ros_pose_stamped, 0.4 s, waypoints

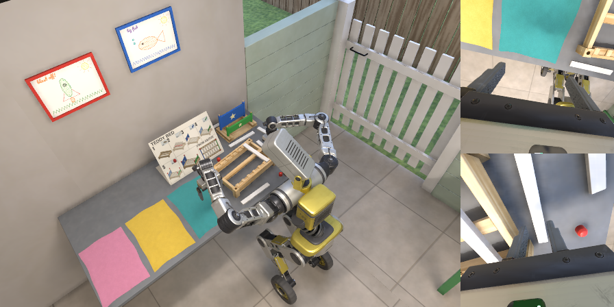R 448 -182 67, -1 0 -100, -2 -100 0, 35. L 308 371 248, 0 0 -100, 0 -100 0, 110. Base. Camera -560 806 1606, 55 -37 -75, -62 -78 -7
right_pose: {position: {x: 0.4480, y: -0.1817, z: 0.0668}, orientation: {x: -1.000, y: 0.008, z: 0.003, w: 0.002}}
right_gripper: {position: 0.0350}
left_pose: {position: {x: 0.3081, y: 0.3712, z: 0.2481}, orientation: {x: 1.000, y: 0.000, z: 0.000, w: 0.000}}
left_gripper: {position: 0.1100}
base: {forward: 0.0000, left: 0.0000, turn_left: 0.000}

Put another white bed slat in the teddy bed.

right_pose: {position: {x: 0.4481, y: -0.1822, z: 0.0134}, orientation: {x: -1.000, y: 0.008, z: 0.003, w: 0.001}}
left_pose: {position: {x: 0.3083, y: 0.3712, z: 0.2480}, orientation: {x: 1.000, y: 0.000, z: 0.000, w: 0.000}}
base: {forward: -0.0001, left: 0.0000, turn_left: 0.000}
